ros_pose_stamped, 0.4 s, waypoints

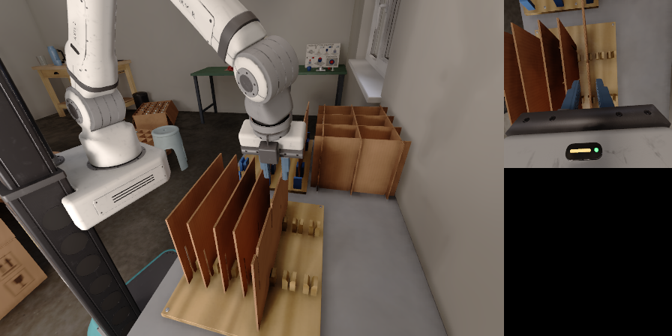R 141 -512 238, 31 11 -94, 32 -95 0, 28. Base. Camera -224 -718 502, 69 51 -52, 56 -82 -6
pose: {position: {x: 0.1412, y: -0.5125, z: 0.2381}, orientation: {x: -0.973, y: -0.161, z: -0.165, w: 0.027}}
gripper: {position: 0.0277}
base: {forward: 0.0000, left: 0.0000, turn_left: 0.000}

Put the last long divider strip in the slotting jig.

pose: {position: {x: 0.1405, y: -0.5137, z: 0.1733}, orientation: {x: -0.973, y: -0.161, z: -0.163, w: 0.026}}
base: {forward: -0.0001, left: 0.0000, turn_left: 0.000}
